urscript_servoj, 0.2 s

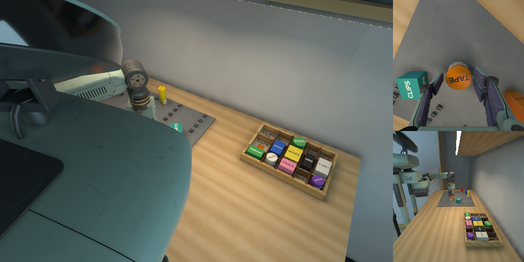R joints -92 100 72 134 70 95 112, 524 127 58, 0 0 -100, -40 92 0, 64. Torso joints 567. Base. Camera 27 -252 677, 66 24 -71, 35 -94 0
servoj([-1.6120, 1.7457, 1.2621, 2.3454, 1.2304, 1.6625, 1.9572])
rq_move(118)
set_torso([0.567])
set_base([0.000, 0.000, 0.0000])

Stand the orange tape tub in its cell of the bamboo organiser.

servoj([-1.6145, 1.7458, 1.2595, 2.3440, 1.2284, 1.6647, 1.9604])
rq_move(161)
